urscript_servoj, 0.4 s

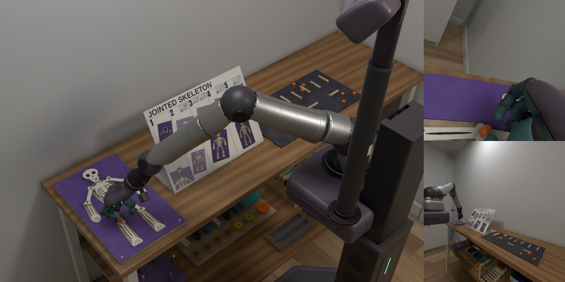R joints -54 67 -8 67 50 14 -51, 484 541 39, -1 -1 -100, 52 85 -1, 10, tips 18 29 107, 18 64 108, 6 43 74, -10 40 66, -22 39 60. Torso joints 738. Base. Camera -560 1057 1364, 57 -49 -66, -65 -76 0
servoj([-0.9359, 1.1752, -0.1411, 1.1615, 0.8669, 0.2477, -0.8833])
rq_move(229)
set_thumb([0.018, 0.029, 0.107])
set_index([0.018, 0.064, 0.108])
set_middle([0.006, 0.043, 0.074])
set_ring([-0.010, 0.040, 0.066])
set_little([-0.022, 0.039, 0.060])
set_torso([0.738])
set_base([0.000, 0.000, 0.0000])

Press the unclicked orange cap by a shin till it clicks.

servoj([-0.9179, 1.1785, -0.1118, 1.1635, 0.8720, 0.2316, -0.9059])
rq_move(255)
set_thumb([0.018, 0.034, 0.107])
set_index([0.019, 0.055, 0.108])
set_ring([-0.010, 0.040, 0.065])
set_little([-0.021, 0.039, 0.060])
set_base([0.000, 0.000, -0.0001])
